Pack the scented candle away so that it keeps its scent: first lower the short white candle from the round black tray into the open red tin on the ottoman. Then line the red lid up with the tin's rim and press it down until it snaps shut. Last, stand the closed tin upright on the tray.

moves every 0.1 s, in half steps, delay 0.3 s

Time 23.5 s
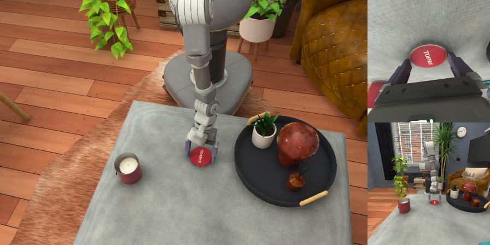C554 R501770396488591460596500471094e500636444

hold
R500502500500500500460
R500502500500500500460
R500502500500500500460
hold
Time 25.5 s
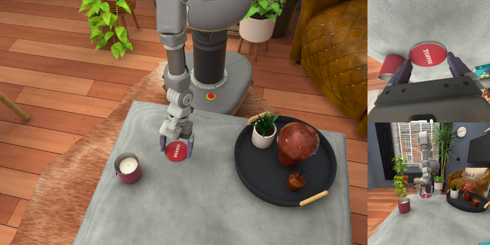C554 R476746389488591460596500471089e486616443

R374478472
R378480473
R392488476
R412496481
R440512487
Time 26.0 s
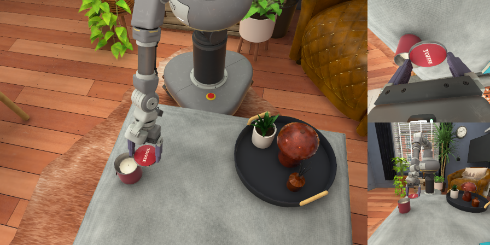C554 R449741382488591460596500471089e474617448

R460520492
R482522496
hold
hold
R500502500
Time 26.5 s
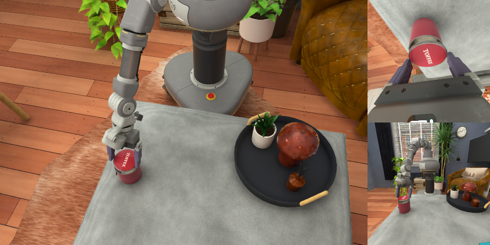C554 R434742379488591460596500471089e468626452

hold
R500502500
R500508500499502501500
R501516501
R501520501
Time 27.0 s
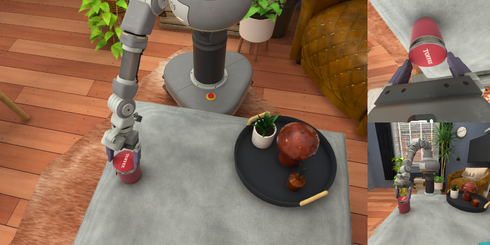C554 R433743379488591460596500471089e468628452

R501518501
R500512500
hold
hold
hold
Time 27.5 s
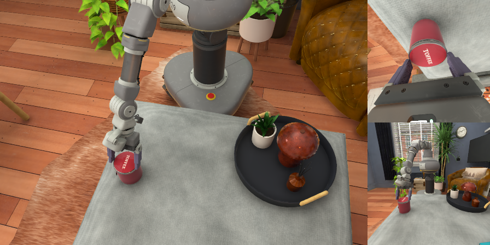C554 R433746379487591460595500470089e469631452

R500504500500500500510
hold
hold
hold
hold
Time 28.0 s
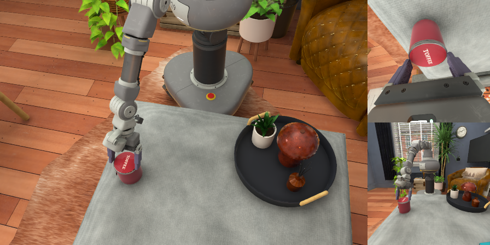C554 R433746379487591460595500470089e469631453

hold
R500496500
R500490500
R499486499
R499484496
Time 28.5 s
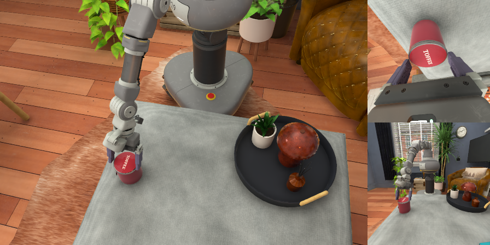C554 R433746379487591460595500470094e469632453

R499488493
hold
hold
R500500500
hold
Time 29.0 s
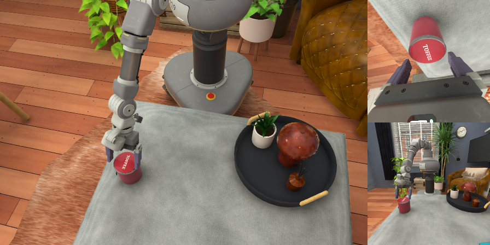C554 R433743378487591460595500470094e469629452

hold
R500502500500500500460
R500502500500500500460
R500502500500500500460
hold
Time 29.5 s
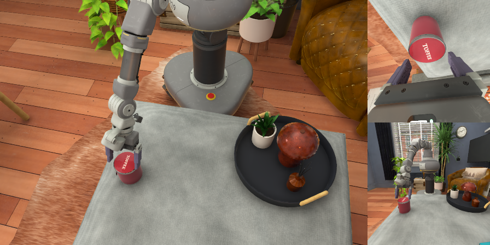C554 R433743378487591460595500470094e469628452

hold
R500502500500500500477
hold
hold
R500506500
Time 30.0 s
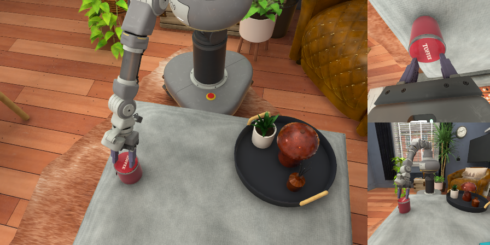C554 R433743378487591460595500470049e469628452

R500514500
R500522503
R500526500
R500526500
R500534503
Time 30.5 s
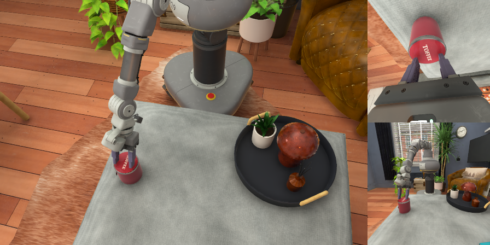C554 R433744378487591460595500470050e469629452

R500536503501500499500
hold
R500530500
R500518500
R500508503
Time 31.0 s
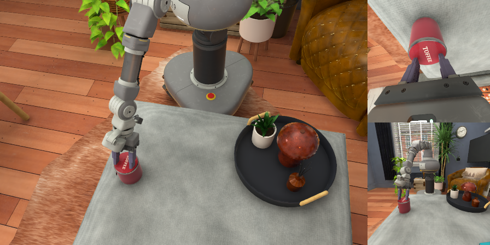C554 R433745378487590459595500470050e469632453

R501498507
R503492514
R507490521
R507490518
hold
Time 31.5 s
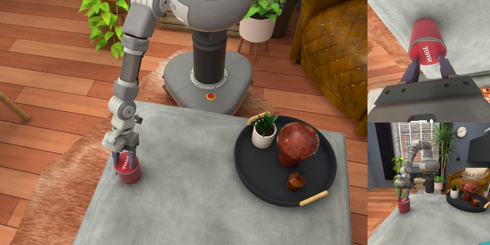C554 R433745379488591460595500470050e469631453

hold
hold
hold
R500502500500500500540
R500502500500500500540
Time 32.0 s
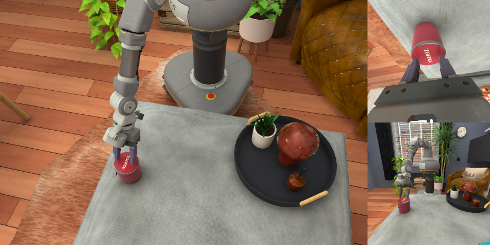C554 R434743381487591460595500470050e467625453

R500502500500500500540
R500502500500500500540
R500502500500500500540
hold
hold
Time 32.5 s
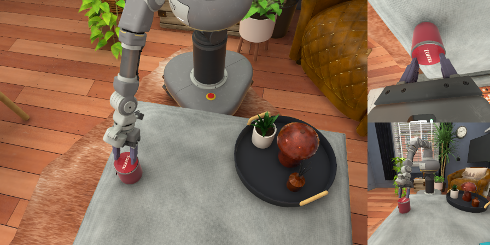C554 R434743381487591460595500470064e467626453

hold
R500504506496500501500
R502508510492500503500
R504516518483498506500
R507520524475498509500
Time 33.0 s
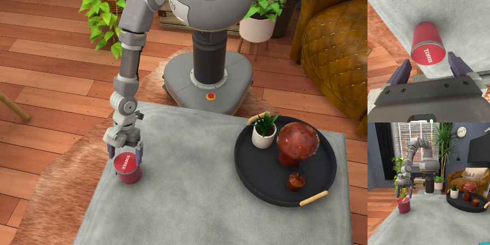C554 R434743381487591460595500470094e467626453

R510524527468498510500e396536592
R510522527462500510500e395562610
R506520520462500510500e415578610
R504520510468500510500e446582593
R500524497476500507500e477574564
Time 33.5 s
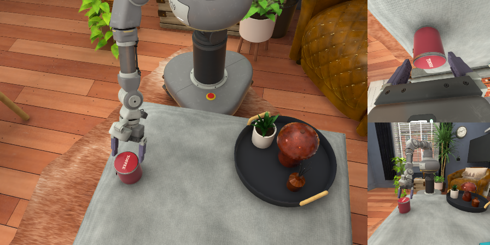C554 R435747386483583446596500471094e455627461

R494528486
R491532477493500501500
R490532473
R493532473
R493530473
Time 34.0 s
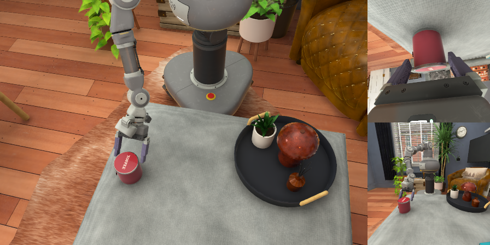C554 R435753386479570432596500470094e446645477

R494524480
hold
hold
hold
hold
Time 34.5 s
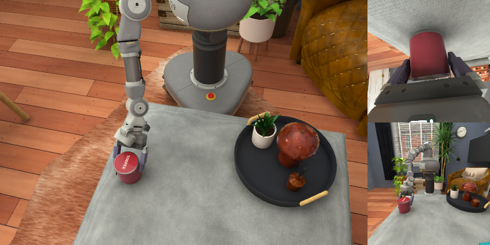C554 R434758381479570432596500471094e452652475

R500502500500500500460
R500502500500500500460
R500502500500500500460
hold
hold
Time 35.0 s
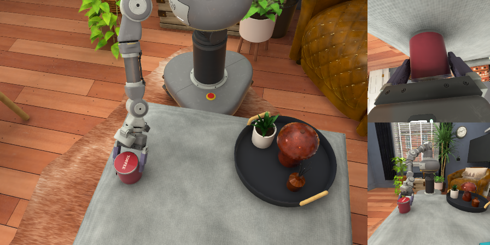C554 R434758381479570432596500470094e452653475

R500502500500500500490
R501490499500500500490
R503470497500498500490
R520444497499492501500
R548430497499484501500
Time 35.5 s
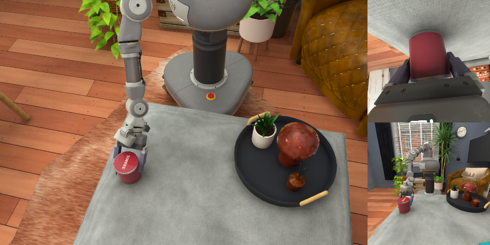C554 R434758381479570432596500471089e452653475

R582434496500472500500
R610456493500462500500
R627476493499456499500
R636490493499452499500
R636494493499452499500
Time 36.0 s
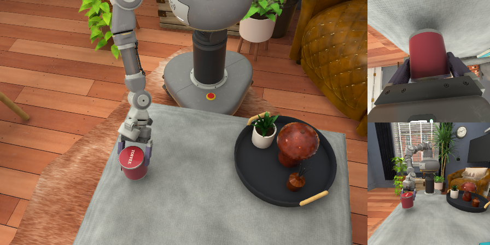C554 R443747381486570430598501481089e447641474

R637494494499452499500
R639494496500452500500
R637494497500452500500
R637494497500452500500
R636496496499452499500
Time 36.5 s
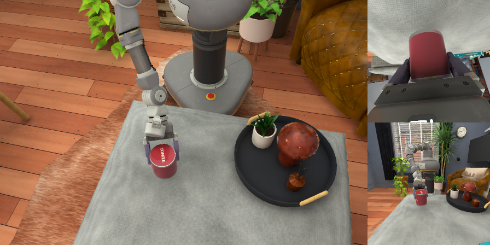C554 R471744379511570429599500515089e447638472

R634496497499454499500
R636496498499454499500
R634494500500454500500
R633494501500452500500
R634494500500452500500
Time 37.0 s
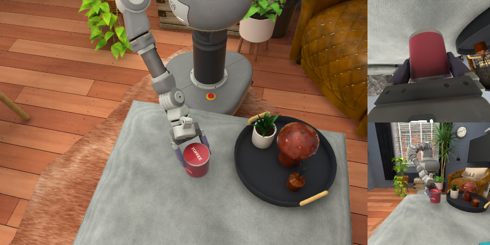C554 R501743379535570437587500549089e453640467

R633494501499454499500
R632494500499454499500
R629496503499454499500e568524468
R620504500500458500500e577528467
R606516500500464500500e579536476
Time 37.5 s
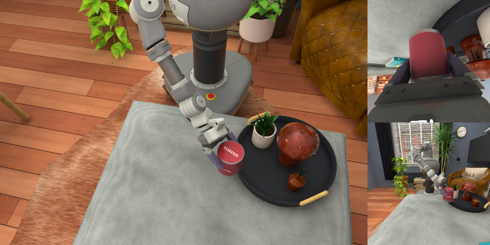C554 R530742379554570453565500576089e463645461

R583538498500474500500e582550488
R554558497499486499500e581554495
R531564497500494497500e576544496
R514554497e562526494
R506540497e549510492
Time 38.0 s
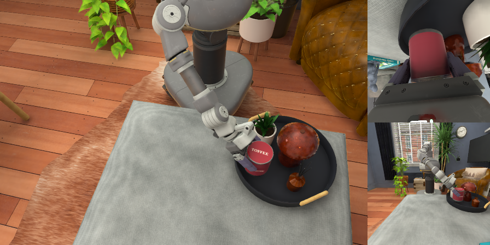C554 R553745379565570470541500591089e480653456

R503532497e540502491
R500522497e527500493
R500512497499500501500e513498496
Re503496497
hold
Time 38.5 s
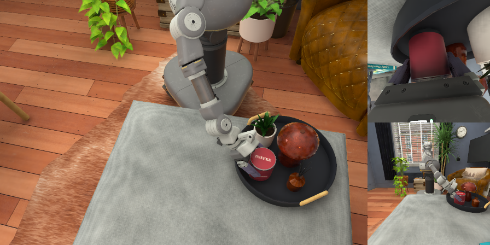C554 R556756379566569472540499592089e496660455

hold
hold
R500504500500500500510
hold
hold
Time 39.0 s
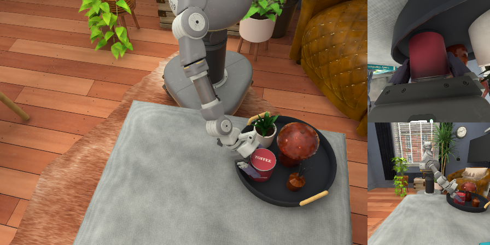C554 R556756379566570471540500592089e496659455

hold
hold
hold
R493494501
R480482509
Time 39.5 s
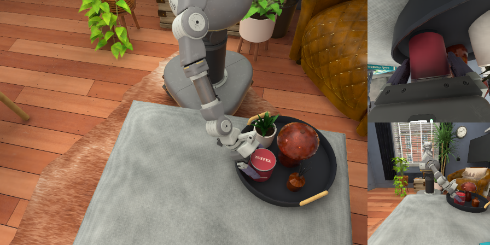C554 R556756379566570471540500592094e497659455

R466466515
R456454522
R445442525
R437430530
R438428529
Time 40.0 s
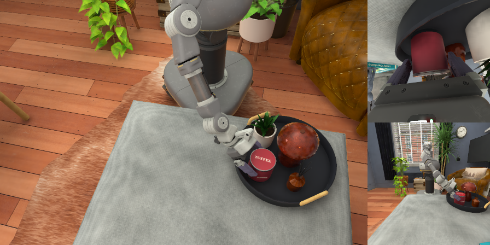C554 R553753380566570471540500592094e491656454

R452436523
R472454514
R487476507
hold
hold
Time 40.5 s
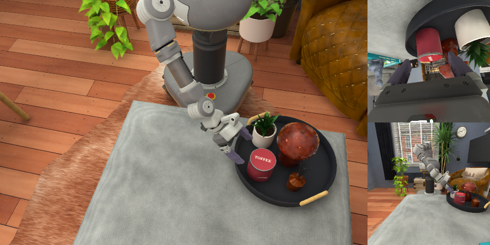C554 R541738385565570471540501591094e471641455

hold
R503494517497496506460
R506488537496492513460
R508478564492486523460
R508472583489480531460
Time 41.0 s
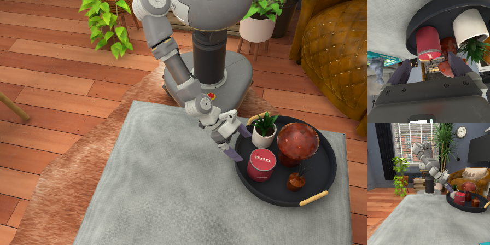C554 R540736386566570471540500592094e468638455

R508468597488478535461
R510466605488476538500
R512470605488476538500
R517474603486474540500
R521484599486474540500e625398463
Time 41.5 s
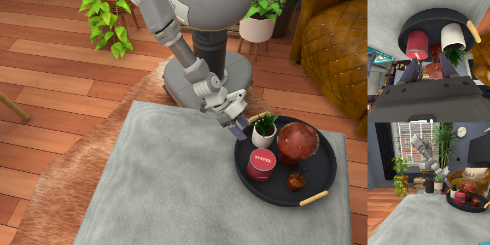C554 R541731402555579473528514595053e468621451

R527492596485474538500e640420469
R535504590485474538500
R543518587483474537500
R557536581483474537500
R567554574482474536500
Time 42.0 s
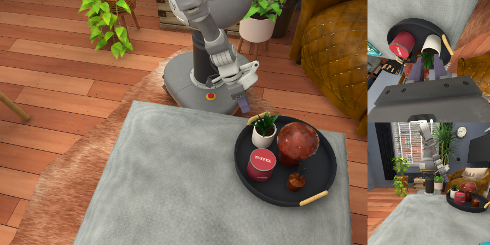C554 R545726423536589471503529596027e489598444

R574572561482476533500e694558513
R574580547482480527500e667574524
R564574532486486520500
R550558521490490513500
R530536510
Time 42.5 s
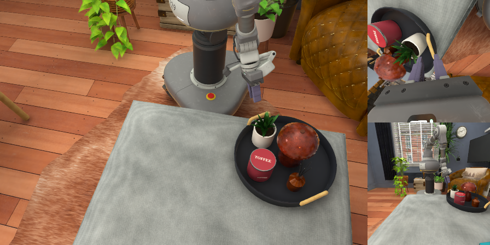C554 R558736439519591465477539589027e528599442

hold
hold
hold
hold
R504514490500498500500
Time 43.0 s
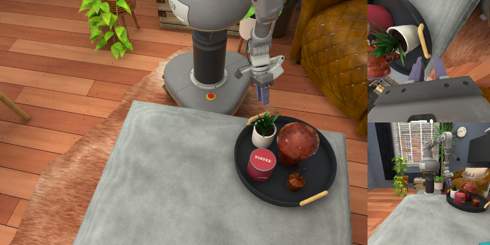C554 R566745442515591460469542585027e547611446

R507524479
R508534472
R510536470
R510538476
R508536480
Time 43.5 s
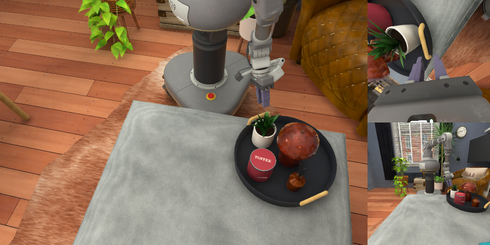C554 R567747440515591460469542585027e547612447

R507534484
R504532487
R503522491
hold
hold
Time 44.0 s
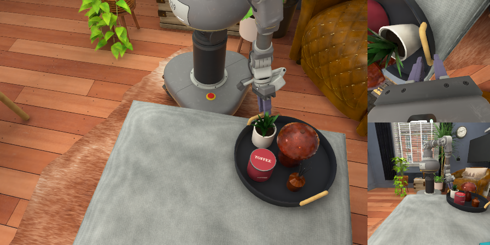C554 R569755435515591460469542585027e548619447

hold
R500502500500500500473
hold
hold
hold
